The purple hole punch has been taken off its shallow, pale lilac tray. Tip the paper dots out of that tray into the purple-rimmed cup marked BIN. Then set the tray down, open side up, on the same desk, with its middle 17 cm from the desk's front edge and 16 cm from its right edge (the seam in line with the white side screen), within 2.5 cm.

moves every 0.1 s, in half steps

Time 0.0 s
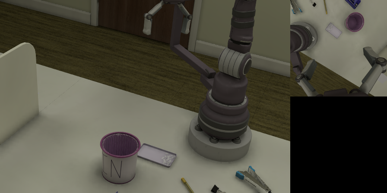C532 R519602485495598482414487451092e564576502

hold
R501502498
R498508491502496501500
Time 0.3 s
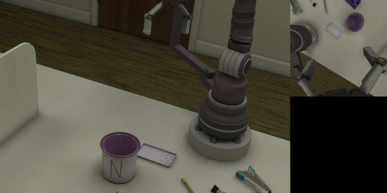C532 R519602485495598482414487451092e564576502

R495518480506492500500
R493532467512484501500
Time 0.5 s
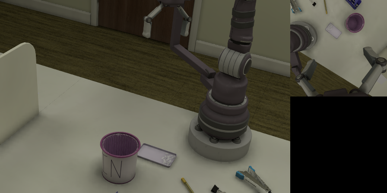C532 R519604483496599484415488449092e563576502

R493550452518476501500
R495568438524466503500
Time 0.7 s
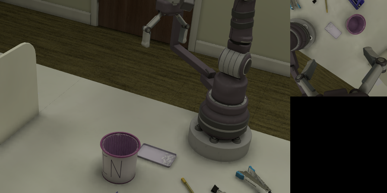C532 R518608479496599489419490442092e563576500

R500590429530454503500
R509618424539436503500
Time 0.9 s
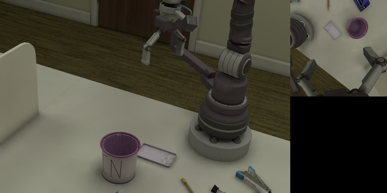C532 R518615473496600497427495432092e562576497

R522648429550408500500
R533666449564376495500
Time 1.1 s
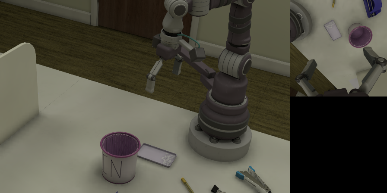C532 R520628467496599510447507415092e559576493

R538664476572352489500
R537650502576338482500e473532413
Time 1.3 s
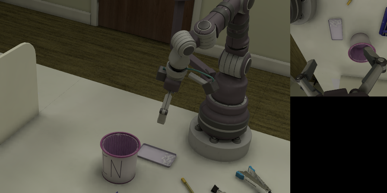C532 R523642465490595528486527405092e556578486

R533628522581334473500e478540417
R527606537585334466500e484546418
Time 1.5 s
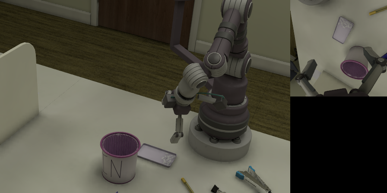C532 R525652467480588543531547417092e555581478

R519586541588336461500e493550423
R512568539591338458500e502552428
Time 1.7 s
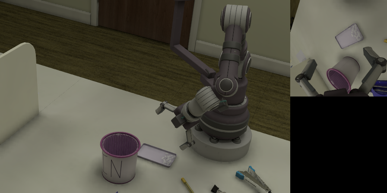C532 R527659471467579552567558454092e554585472

R507554533592344456500e507556433
R504544524591352458500e513556441
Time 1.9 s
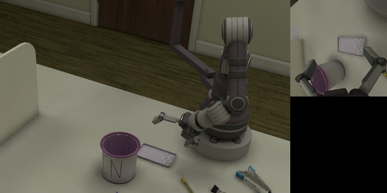C532 R527664474452570553584555504092e554589466

R502534515589362459500e515554448
R502528507583376464500e517550457
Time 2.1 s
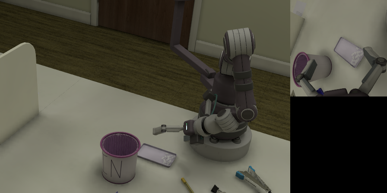C532 R528666475439563549579539548092e555594462

R504522501574394467500e516544465
R505518497562412474500e514538473
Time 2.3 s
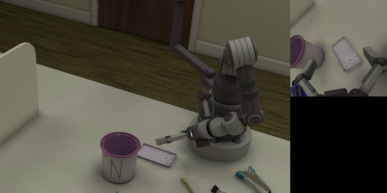C532 R528668475431559542563520575092e557598458

R506514495547434480500e512528481
R505510497533454487500e508520488
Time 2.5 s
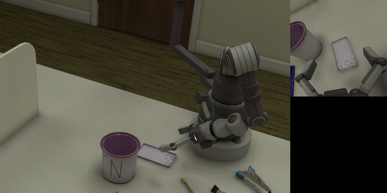C532 R528669475427558536548506588092e558600457

R502506499
R501504498507488496500
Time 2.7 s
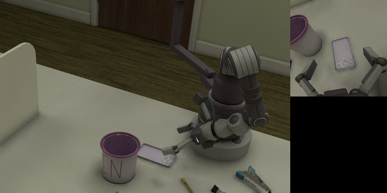C532 R529670474425557534542501591092e558602456

R500502500502496499500
R500500500
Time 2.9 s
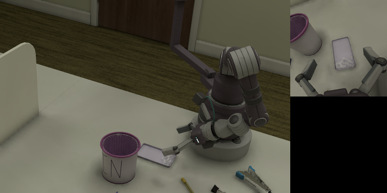C532 R529670474425557533541500591092e558602456

hold
hold
R492512506500500500481
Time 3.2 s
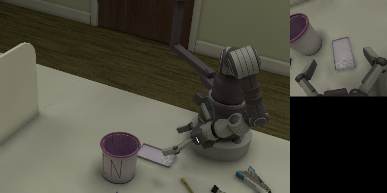C532 R528670474425557533541500591092e558602456

R482524512
R474540518
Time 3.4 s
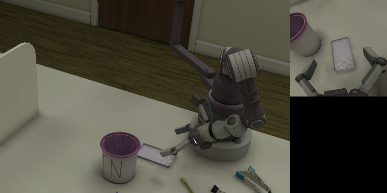C532 R527672475425557534541500591091e557603455

R472552519500502500500
R477554516
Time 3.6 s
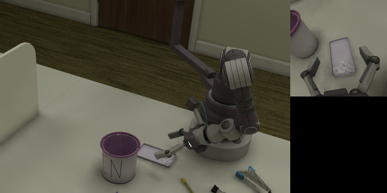C532 R525677477425557534541500591077e556608454

R482550512
R488536507
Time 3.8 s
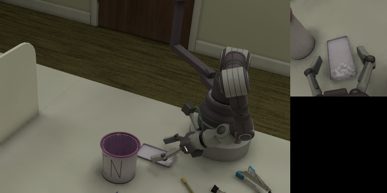C532 R523681478425557534542500591073e555612453

R493524504
R497514503
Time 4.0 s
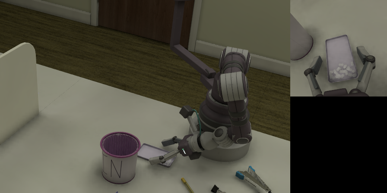C532 R522682478425557534542500591073e554615452

hold
hold
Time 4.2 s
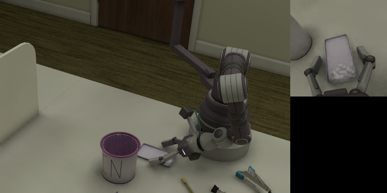C532 R522683478426557534542500591073e554616452

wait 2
R500500500500500500480
hold
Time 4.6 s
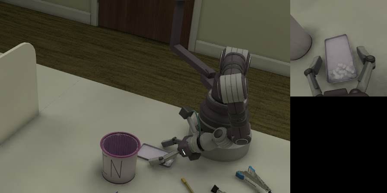C532 R522683478426557534542500591073e554616452

hold
hold
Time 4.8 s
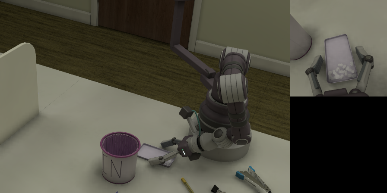C532 R522683478426557534542500591066e554616452

hold
hold
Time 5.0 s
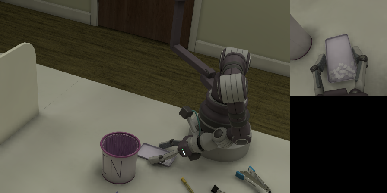C532 R522683478426557534542500591056e554616452

hold
hold
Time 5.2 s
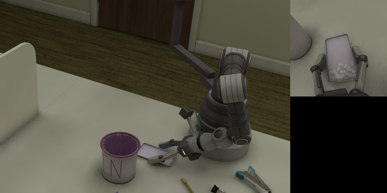C532 R522683478426557534542500591056e554616452

hold
R500486500
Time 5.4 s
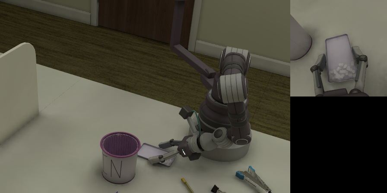C532 R522683478426557534542500591056e554616452

R498470499
R499444498
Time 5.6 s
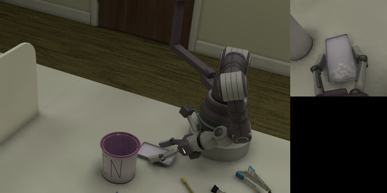C532 R522681478426558534542500591056e554614452

R497420495
R495404490500502500500
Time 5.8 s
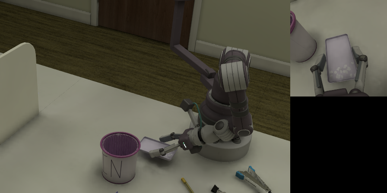C532 R522676478426558534542500591056e554607454

R490396483
R484394470499506502500
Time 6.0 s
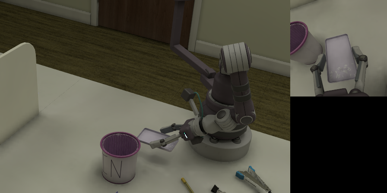C532 R522667477426558534542500591056e554598459

R475396455499508502500
R468412439493514496500
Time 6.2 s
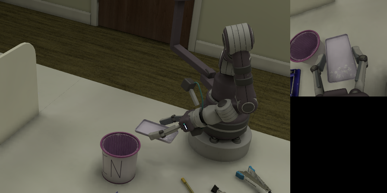C532 R520659474427558536544500590056e555591465

R461432424484518489500
R457460417473522484500
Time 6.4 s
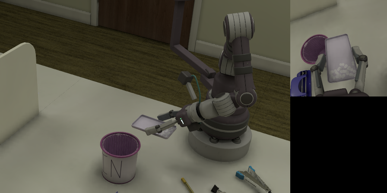C532 R517653468430561538548502588056e555587468

R454480414468524482500
R455496418471520483500
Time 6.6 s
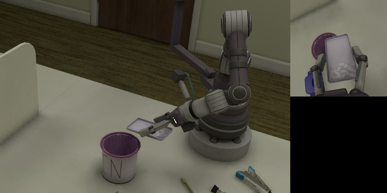C532 R514651461436567537555506584056e553587469

R458506428477514487500
R469510443485508494500
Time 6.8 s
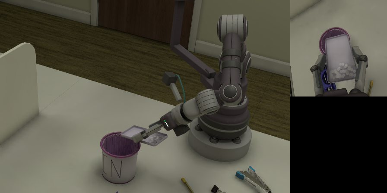C532 R511651455441572535559509580056e551589467

R478510460
R488506478496502499500
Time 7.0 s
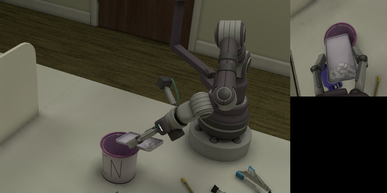C532 R509652451442574534560511579056e551592465

hold
hold
